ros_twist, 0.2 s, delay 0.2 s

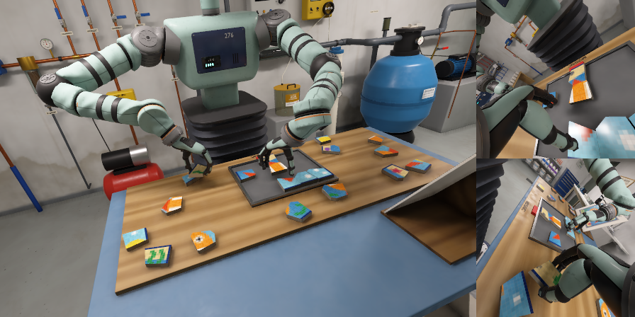R 353 -183 64, -2 -1 -100, 48 87 -2, 38, tips 13 12 104, 18 63 105, 3 62 105. L 460 24 66, 0 -1 -100, 84 54 -1, 69, tips 12 2 105, 18 -80 106, 3 -80 105. Base. Camera 999 -242 434, -85 24 -48, 33 94 -10

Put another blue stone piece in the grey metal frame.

right_twist: {linear: {x: -0.016, y: 0.217, z: 0.000}, angular: {x: -0.02, y: -0.01, z: -1.14}}
right_gripper: {position: 0.023}
right_thumb: {thumb_x: 0.000, thumb_y: 0.000, thumb_z: 0.000}
right_index: {index_x: 0.000, index_y: 0.000, index_z: 0.000}
right_middle: {middle_x: 0.000, middle_y: 0.000, middle_z: 0.000}
left_twist: {linear: {x: 0.127, y: 0.127, z: 0.000}, angular: {x: -0.01, y: 0.01, z: 0.99}}
left_gripper: {position: 0.069}
left_thumb: {thumb_x: 0.000, thumb_y: 0.000, thumb_z: 0.000}
left_index: {index_x: 0.000, index_y: 0.000, index_z: 0.000}
left_middle: {middle_x: 0.000, middle_y: 0.000, middle_z: 0.000}
cmd_vel: {linear: {x: 0.000, y: 0.000}, angular: {z: 0.00}}
